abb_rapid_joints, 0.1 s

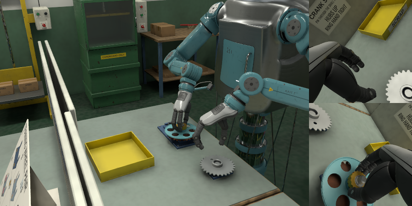R joints 46 20 -76 111 18 -75 50, 391 27 75, 0 0 -100, 84 54 0, 35, tips 14 22 124, 21 71 125, 4 73 125. L joints 14 57 -19 127 42 -69 27, 424 284 143, 0 0 -100, -97 26 0, 52, tips 15 -13 124, 21 -80 126, 4 -81 125. Torso joints 358. Base. Camera 880 951 624, -34 -85 -39, -92 39 -3
T_ROB_R: MoveAbsJ [46.5,19.6,-76.2,111.1,17.7,-75.2,49.9], vmax, fine, tool0;
T_ROB_R: g_MoveTo 34.6;
T_ROB_R: Set_thumb [14.3,22.1,124.0];
T_ROB_R: Set_index [21.4,70.8,125.3];
T_ROB_R: Set_middle [4.4,72.6,125.1];
T_ROB_L: MoveAbsJ [13.7,57.0,-18.9,126.7,42.3,-69.4,27.2], vmax, fine, tool0;
T_ROB_L: g_MoveTo 52.4;
T_ROB_L: Set_thumb [15.4,-13.1,124.4];
T_ROB_L: Set_index [21.0,-80.4,125.6];
T_ROB_L: Set_middle [4.2,-80.5,125.4];
Set_torso [357.7];
Set_base [0.0,0.0,0.0];

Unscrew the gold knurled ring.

T_ROB_R: MoveAbsJ [55.2,24.6,-80.7,106.6,39.9,-57.3,22.8], vmax, fine, tool0;
T_ROB_R: g_MoveTo 19.4;
T_ROB_R: Set_thumb [14.3,39.5,119.6];
T_ROB_R: Set_index [20.8,59.3,122.2];
T_ROB_R: Set_middle [4.5,65.0,123.0];
T_ROB_L: MoveAbsJ [13.7,56.9,-18.9,126.5,42.3,-69.3,27.1], vmax, fine, tool0;
T_ROB_L: g_MoveTo 52.8;
T_ROB_L: Set_thumb [15.4,-12.9,124.4];
T_ROB_L: Set_index [21.0,-81.1,125.6];
T_ROB_L: Set_middle [4.2,-81.0,125.3];
Set_base [-0.2,-0.2,0.0];
